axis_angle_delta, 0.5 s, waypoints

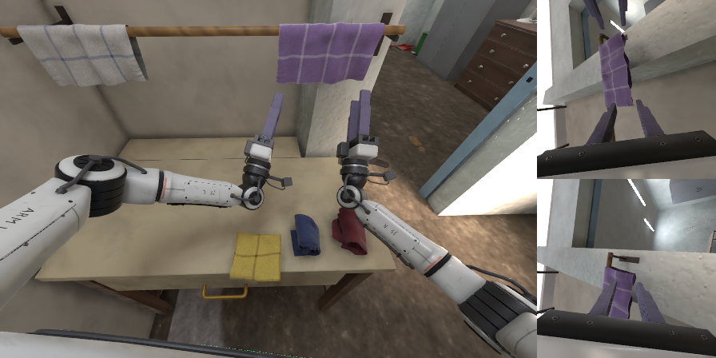R 679 -183 1093, 82 -4 57, 57 7 -82, 44. L 654 33 1087, 81 -21 55, 57 8 -82, 45. Base. Head 6 49. Camera 147 8 1358, 66 7 -75, 10 -100 0

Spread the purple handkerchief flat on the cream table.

right position: 5.3 -0.5 3.2; rotation: 0.10 -1.00 0.01 4.9; gripper: 5.0
left position: 5.5 -0.2 2.8; rotation: 0.19 -0.98 -0.02 4.3; gripper: 5.0
base: 0.0 0.0 0.0
